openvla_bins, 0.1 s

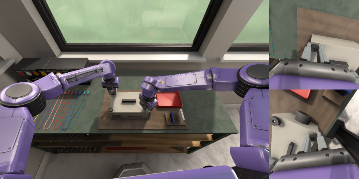R 71 114 670, 0 63 78, 59 63 -51, 24. L -142 18 746, 0 62 78, 100 1 -1, 24. Base. Head -6 52. Camera 727, 0 -62 -78

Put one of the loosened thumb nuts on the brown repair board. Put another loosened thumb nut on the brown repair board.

128 128 128 129 102 95 39 128 128 128 128 102 95 42 128 128 128 128 128
